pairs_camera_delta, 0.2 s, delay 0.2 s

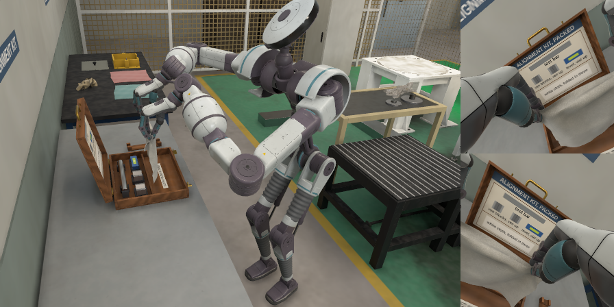R -399 -184 1639, -20 88 43, -92 -2 -39, 0, tips 22 48 153, 31 64 155, 5 58 153. L -326 -80 1461, -21 88 43, 92 2 40, 0, tips 18 -50 154, 30 -65 156, 5 -64 154. Base. Camera 950, 4 -87 -49

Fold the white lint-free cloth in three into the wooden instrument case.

R: position x=-1 y=+17 z=+8 thumb thumb_x=+5 thumb_y=+36 thumb_z=-17 index index_x=-4 index_y=-28 index_z=-13 middle middle_x=+1 middle_y=-8 middle_z=-5 | L: position x=-1 y=+15 z=+7 thumb thumb_x=+8 thumb_y=-39 thumb_z=-18 index index_x=-2 index_y=+29 index_z=-13 middle middle_x=+1 middle_y=+10 middle_z=-6 | base forward=+0 left=+0 turn_left=+0.0
